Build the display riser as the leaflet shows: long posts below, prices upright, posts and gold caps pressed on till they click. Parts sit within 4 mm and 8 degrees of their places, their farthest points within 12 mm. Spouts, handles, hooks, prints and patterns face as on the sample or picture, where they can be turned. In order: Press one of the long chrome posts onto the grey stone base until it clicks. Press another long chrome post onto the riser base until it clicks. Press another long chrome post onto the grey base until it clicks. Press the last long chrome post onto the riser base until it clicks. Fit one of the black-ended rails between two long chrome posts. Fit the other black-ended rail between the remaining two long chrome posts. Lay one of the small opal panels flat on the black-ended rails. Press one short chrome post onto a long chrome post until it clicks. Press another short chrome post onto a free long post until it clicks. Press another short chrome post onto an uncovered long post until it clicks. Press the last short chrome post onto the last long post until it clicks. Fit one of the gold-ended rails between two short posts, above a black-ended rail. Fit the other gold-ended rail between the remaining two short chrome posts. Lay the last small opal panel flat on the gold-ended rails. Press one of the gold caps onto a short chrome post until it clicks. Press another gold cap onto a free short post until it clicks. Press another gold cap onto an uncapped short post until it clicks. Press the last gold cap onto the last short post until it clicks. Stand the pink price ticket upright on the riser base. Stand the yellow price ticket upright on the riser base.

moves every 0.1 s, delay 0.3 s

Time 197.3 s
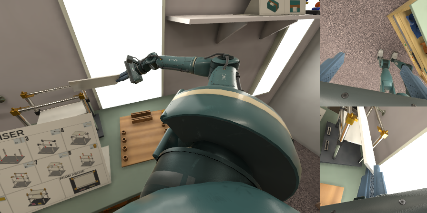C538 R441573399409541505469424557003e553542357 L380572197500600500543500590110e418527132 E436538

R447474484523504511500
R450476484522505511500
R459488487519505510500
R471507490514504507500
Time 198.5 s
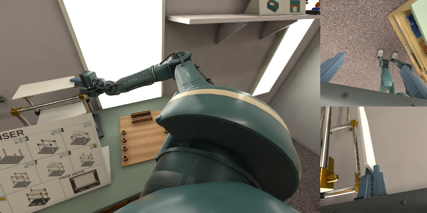C538 R400571386404500527500400500003e523543363 L380572197500600500543500590110e418527132 E436538

R499505501501500497500
R499508502502500496500
R499510502502500496500
R500511501
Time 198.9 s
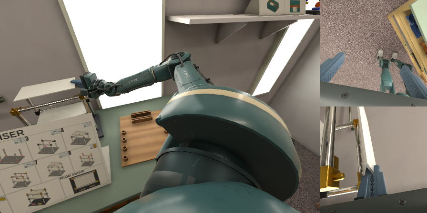C538 R400572386404502527498400499003e522543363 L380572197500600500543500590110e418527132 E436538

R500510500
R498507499
R497505498
R498506498499500501500
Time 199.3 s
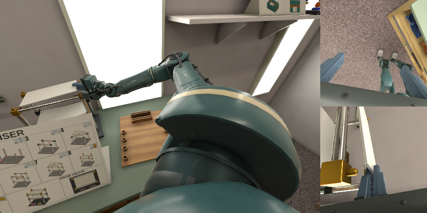C538 R399577387404505527494400498003e521544363 L380572197500600500543500590110e418527132 E436538

R499506499499500503500
R499506499498500504500
R500506499498500503500
R500505500499500502500
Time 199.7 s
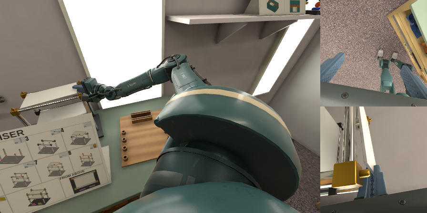C538 R399579386404503527496400498003e519545362 L380572197500600500543500590110e418527132 E436538

R500504500499500502500
hold
hold
R500501500500500500511
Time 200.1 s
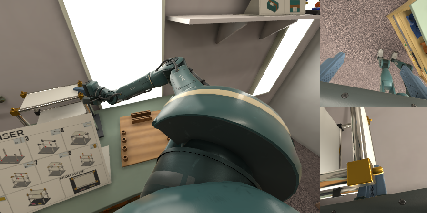C538 R399581386404500527500400501003e519547362 L380572197500600500543500590110e418527132 E436538

hold
R500500501
hold
hold
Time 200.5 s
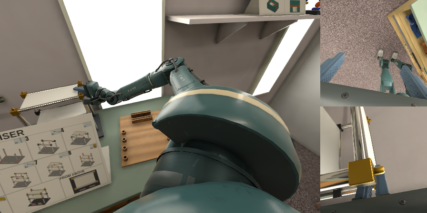C538 R399582386404500527500400501014e518547362 L380572197500600500543500590110e418527132 E436538

R500500500
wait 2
R505500498
R513500496
R524500493
R534499492
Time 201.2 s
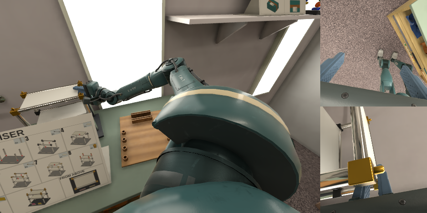C538 R399581386404500527500400501014e519547362 L380572197500600500543500590110e418527132 E436538

R540497496
R542493503
R543488512
R543484520
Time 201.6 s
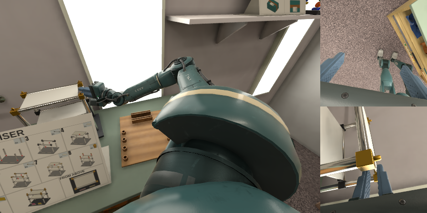C538 R411581384404500527500400501014e533546362 L380572197500600500543500590110e418527132 E436538

R542484522
R539485521
R529489516
R518493510
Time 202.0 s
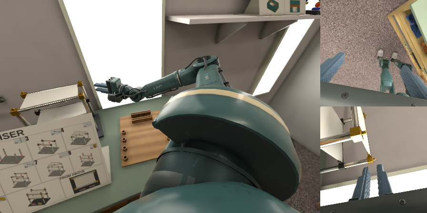C538 R430576390404500527500400500014e552544358 L380572197500600500543500590110e418527132 E436538

R507497504
R502499501
hold
hold
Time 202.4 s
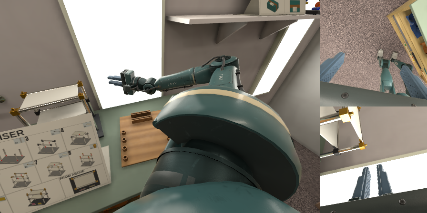C538 R441571396404500528500400500014e559543355 L380572197500600500543500590110e418527132 E436538

B501501500
B504504499
B509510498
B516517497
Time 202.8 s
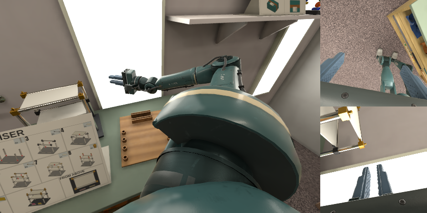C538 R441571396404500527500400501014e559543355 L380572197500600500543500590110e418527132 E436538

B522524496
B527529495
B530532494
B530532494
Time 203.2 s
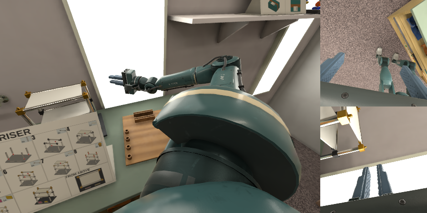C538 R441571396404500527500400501014e559543355 L380572197500600500543500590110e417527132 E436538

B529531494
B527529495
B523525495
B518519496
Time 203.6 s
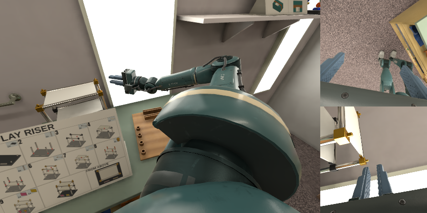C538 R441571396404500527500400500014e559543355 L380572197500600500543500590110e418527132 E436538

R501500501 B512512498
hold
hold
hold
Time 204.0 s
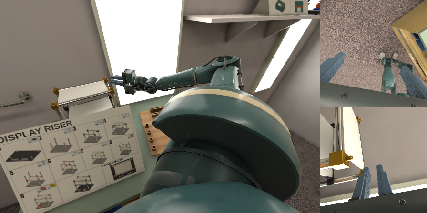C538 R441571396404500528500400500014e560543355 L380572197500600500543500590110e418527132 E436538

hold
hold
hold
hold
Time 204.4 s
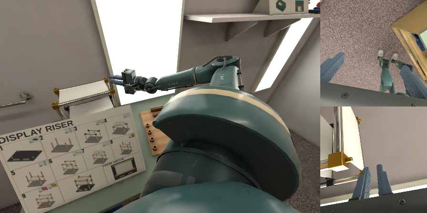C538 R441571396404500527500400501014e559543355 L380572197500600500543500590110e418527132 E436538

R505503504496502500521
R511507508492504500500
R520512514485507500500
R530518520478510500500
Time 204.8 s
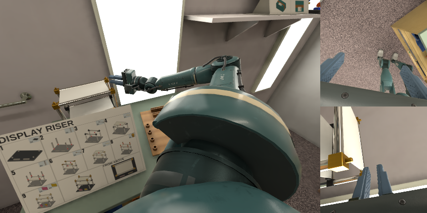C538 R442572397404501529500400503016e559543355 L380572197500600500543500590110e418527132 E436538

R537523524473512501500
R542526526471514501500
R544527526471516501500
R546527524471517502500
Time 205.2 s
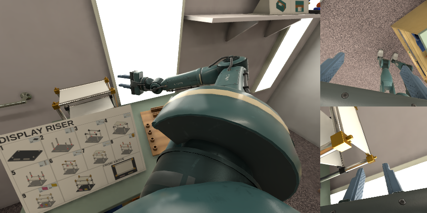C538 R454579405409511540503406533035e565543351 L380572197500600500543500590110e418527132 E436538

R548528522472518503500e516499489
R550529520473519502500e513499489
R551529519474520503500e510494491
R553528517474521503500e506487494
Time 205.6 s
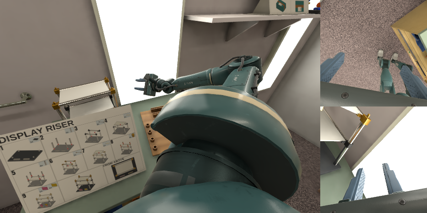C538 R474591416421530553519429568035e572541347 L380572197500600500543500590110e418527132 E436538

R554528515475522503500e503482496
R555528513477523503500e500481498
R556527511478524504500e497482500
R557526508478525504500
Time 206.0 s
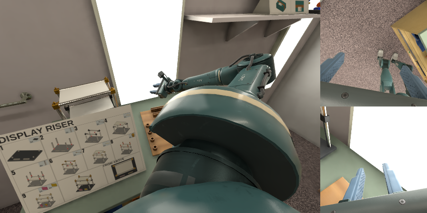C538 R497604423437549560545460580035e576537344 L380572197500600500543500590110e418527132 E436538

R558526506480525503500
R557525505482525503500
R548525503485522502500
R535524502489516501500
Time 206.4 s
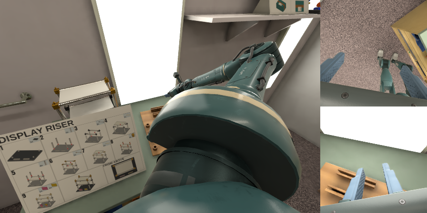C538 R522615427457567561574488566035e575530344 L380572197500600500543500590110e418527132 E436538

R520519501494509500500
R508512500498504500500
R503506500
hold
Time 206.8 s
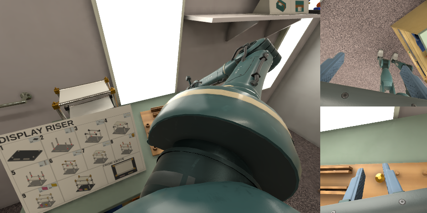C538 R537625428470576557589500546035e572531345 L380572197500600500543500590110e418527132 E436538

hold
hold
hold
R500501500
hold
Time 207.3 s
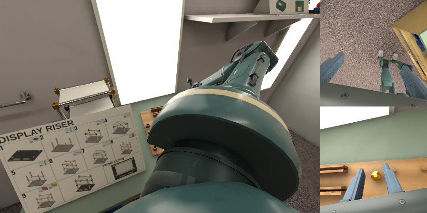C538 R538627428471576558589500545035e572532346 L380572197500600500543500590110e418527132 E436538

hold
R501500500
hold
hold
R499505500
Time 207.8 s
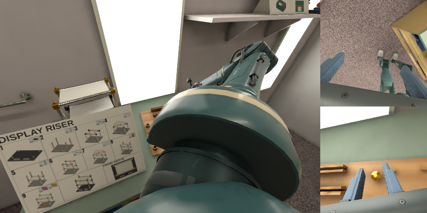C538 R538627428471576558589500545035e572532346 L380572197500600500543500590110e418527132 E436538

R499512499
R499519499
R500522499500501500500
R500519500
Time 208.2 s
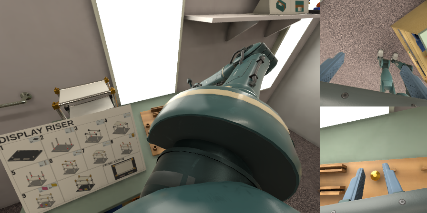C538 R538630428471576558589500545035e572534346 L380572197500600500543500590110e418527132 E436538

R500513500
R500507500
hold
hold
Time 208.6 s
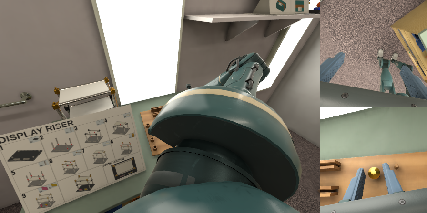C538 R538638428471576558590500545035e572541347 L380572197500600500543500590110e418527132 E436538

R501500499499500500465
hold
R500500500500500500500
hold
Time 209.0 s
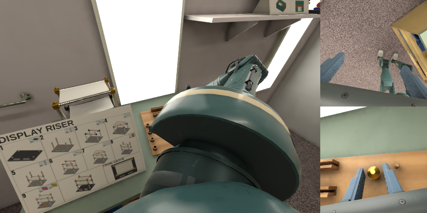C538 R538638428471577557590500545035e572541347 L380572197500600500543500590110e418527132 E436538

hold
hold
hold
hold
hold
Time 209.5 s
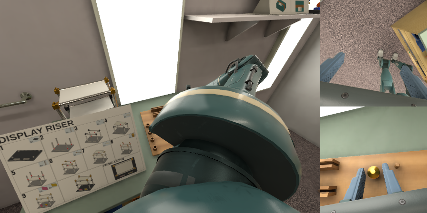C538 R538638428471577558590500545022e572541347 L380572197500600500543500590110e418527132 E436538

hold
R501495500
R499490500
R494482500500499501500
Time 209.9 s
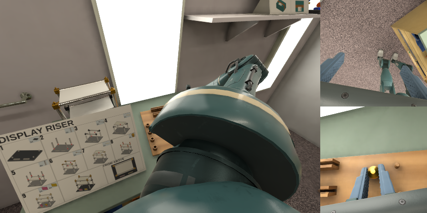C538 R538638428471577558589500545019e572541347 L380572197500600500543500590110e418527132 E436538

R486475500499498503500
R472472498498496507500
R457472497497495510500
R447471496497494513500
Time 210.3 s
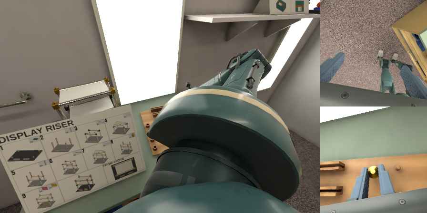C538 R535631427469576556589502546019e572535347 L380572197500600500543500590110e418527132 E436538

R442471494496493513500
R441469493496492513500
R442470491495492512500
R442468490495492511500
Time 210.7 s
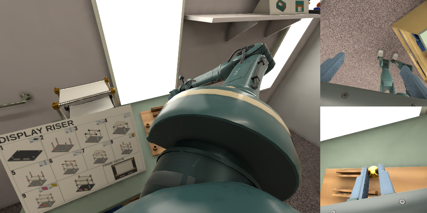C538 R514618425451572549583520553019e571533346 L380572197500600500543500590110e418527132 E436538

R443468489495491510500
R444468488495491509500
R444467487495492507500
R446468487496492505500
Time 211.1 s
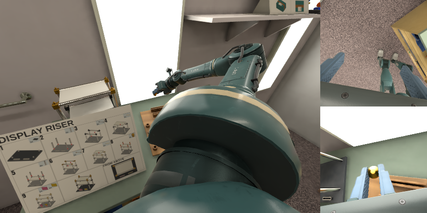C538 R489604421435566536571537560019e568534349 L380572197500600500543500590110e418527132 E436538

R446467487496493504500
R447466486496493503500
R448467485497494502500
R449467483498494501500
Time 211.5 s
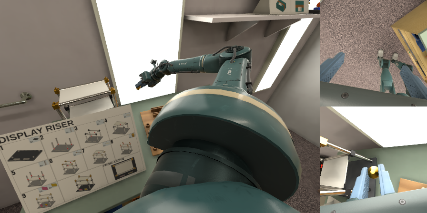C538 R464590415426563523560547565019e561537354 L380572197500600500543500590110e418527132 E436538

R449468481499494500500
R449472479500494498500e460514512
R448478477502495496500
R446485475504495493500
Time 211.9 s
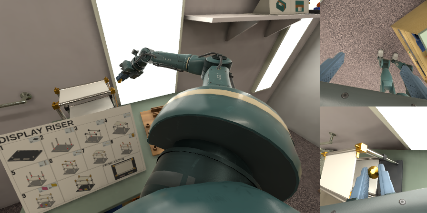C538 R442576407423563514553550569019e548546359 L380572197500600500543500590110e418527132 E436538

R445492475506496490500
R445496475509498488500
R446498475511500488500
R447498474513502488500
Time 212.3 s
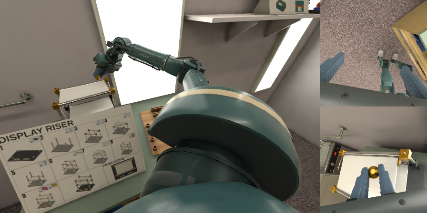C538 R419568397430570512553540575019e525549362 L380572197500600500543500590110e418527132 E436538

R449497474514503489500
R456498476514503492500
R465501480513502494500
R478504487508502497500
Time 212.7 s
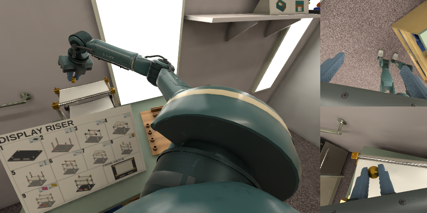C538 R395567385444578527559515579019e498546358 L380572197500600500543500590110e418527132 E436538

R489504494504501499500
R497503498
hold
hold
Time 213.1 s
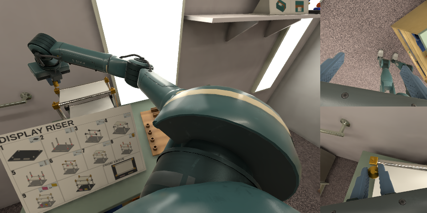C538 R385568379449577539562501578019e486544352 L380572197500600500543500590110e418527132 E436538

R500500500
R499500501
R496501504501500500500
R491502507
R486503512502500499500
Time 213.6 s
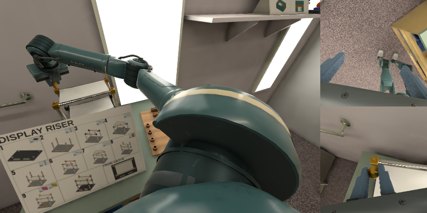C538 R384569379449577539562501578019e485545352 L380572197500600500543500590110e418527132 E436538

R483505515503500500500
R488507511
R494508506501500500500
R498509503
